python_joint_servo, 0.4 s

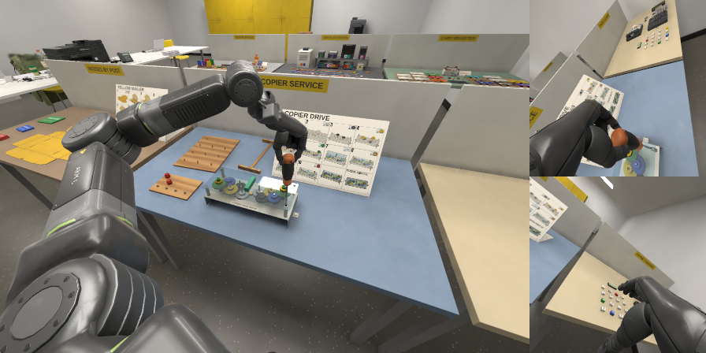R joints -31 64 47 131 58 -53 23, 405 -412 223, 42 2 -91, 91 5 42, 96, tips 15 -12 123, 21 106 124, 4 106 125, -13 107 122, -28 104 102. L joints 103 68 -80 110 94 -70 10, 459 263 289, 0 0 -100, -83 56 0, 12, tips 15 -25 124, 16 -60 125, 7 -45 62, -11 -43 56, -22 -42 51. Torso joints 288. Base. Head 37 38. Camera 80 52 589, 60 47 -64, 60 -80 -3
right.servo_j([-0.549, 1.110, 0.813, 2.292, 1.011, -0.918, 0.394])
right.gripper.move(0.096)
right.move_thumb(0.015, -0.012, 0.123)
right.move_index(0.021, 0.106, 0.124)
right.move_middle(0.004, 0.106, 0.125)
right.move_ring(-0.013, 0.107, 0.122)
right.move_little(-0.028, 0.104, 0.102)
left.servo_j([1.791, 1.188, -1.404, 1.922, 1.641, -1.223, 0.177])
left.gripper.move(0.012)
left.move_thumb(0.015, -0.025, 0.124)
left.move_index(0.016, -0.060, 0.125)
left.move_middle(0.007, -0.045, 0.062)
left.move_ring(-0.011, -0.043, 0.056)
left.move_little(-0.022, -0.042, 0.051)
torso.move(0.288)
base.move(0.000, 0.000, 0.000)
head.move(0.645, 0.662)

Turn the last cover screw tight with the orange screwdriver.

right.servo_j([-0.548, 1.111, 0.819, 2.293, 1.015, -0.922, 0.394])
left.servo_j([1.733, 1.106, -1.364, 1.666, 2.038, -1.339, -0.623])
left.gripper.move(0.000)
left.move_thumb(0.017, -0.036, 0.122)
left.move_index(0.016, -0.051, 0.122)
left.move_ring(-0.011, -0.043, 0.055)
torso.move(0.287)
